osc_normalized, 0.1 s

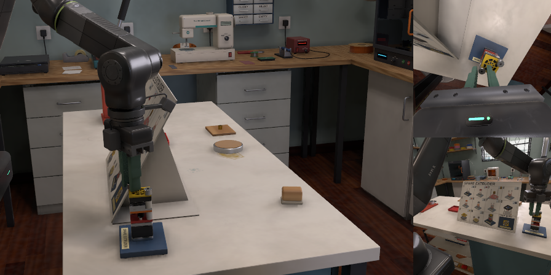R 503 -407 125, 0 0 -100, 46 -89 0, 21. Base. Camera 504 -1413 519, 14 95 -29, 99 -15 -2

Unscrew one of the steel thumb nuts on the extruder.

[0.000, 0.000, 0.000, 0.001, 0.001, -0.350, 0.62, 0.000, 0.000, 0.000]
